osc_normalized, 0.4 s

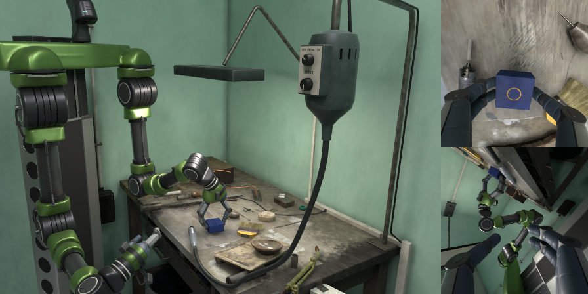R 378 -153 117, -27 96 1, -77 -21 -60, 45, tips 0 -31 145, 12 30 147, -12 31 147. L 444 166 36, 0 0 -100, 73 69 0, 50, tips 0 33 145, 12 -34 147, -12 -34 146. Base. Camera 984 -968 645, -40 88 -25, 91 42 1

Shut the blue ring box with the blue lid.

[0.000, 0.000, 0.000, 0.000, 0.000, 0.000, 0.28, 0.000, 0.000, 0.000, 0.000, 0.000, 0.000, 0.000, 0.000, 0.000, 0.235, 0.372, 0.247, 0.031, 0.077, 0.269, 0.44, 0.000, 0.000, 0.000, 0.000, 0.000, 0.000, 0.000, 0.000, 0.000, 0.000, 0.000, 0.000]
